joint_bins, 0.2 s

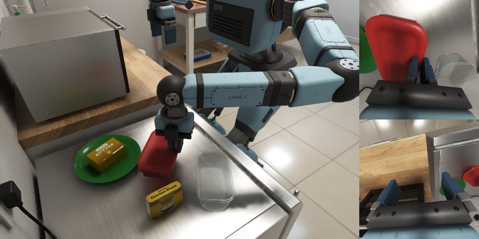R joints 97 7 -84 93 -82 96 -93, 505 81 1117, 0 0 -100, 0 100 0, 94. L joints 71 53 -74 85 79 -90 77, 659 417 927, -1 0 -100, -72 70 1, 11. Torso joints 271. Camera 886 834 1376, -40 -69 -60, -85 52 -3

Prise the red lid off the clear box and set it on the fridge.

128 128 128 128 128 128 128 255 124 128 128 127 127 133 125 0 128
